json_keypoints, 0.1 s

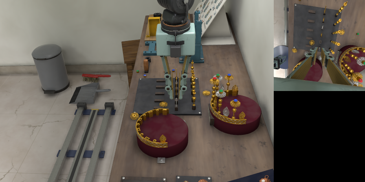R 648 432 89, 0 0 -100, 100 0 0, 18. Camera 657 -476 730, -13 81 -57, 99 11 -8
{"arm": {"points": [648.0, 432.3, 209.2, 628.7, 432.3, 89.3, 666.7, 432.3, 89.2]}}

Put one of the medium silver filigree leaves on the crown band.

{"arm": {"points": [648.0, 432.3, 193.2, 628.7, 432.3, 73.3, 666.7, 432.3, 73.2]}}
